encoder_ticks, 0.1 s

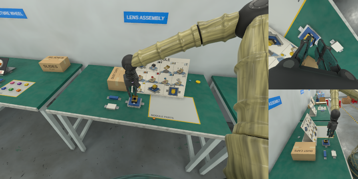R joints 125 35 46 113 -77 -62 -116, 700 -150 140, 10 -6 -99, -2 100 -6, 22. Torso joints 610. Base. Camera 132 -21 667, 73 -19 -65, -25 -97 0
3472,2443,2576,3334,1174,1348,727,22,610,0,0,2048

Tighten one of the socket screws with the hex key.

3472,2443,2576,3333,1175,1348,726,2,610,0,0,2048
